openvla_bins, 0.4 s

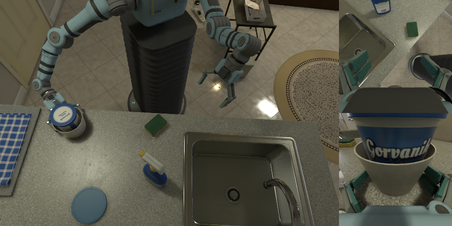R -458 46 1041, 62 78 -8, -75 57 -33, 120. L 163 -72 888, -44 67 60, -63 -71 32, 120. Camera 998, 5 -45 -89

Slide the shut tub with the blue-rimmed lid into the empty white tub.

122 122 130 130 129 127 255 128 128 128 128 128 128 255
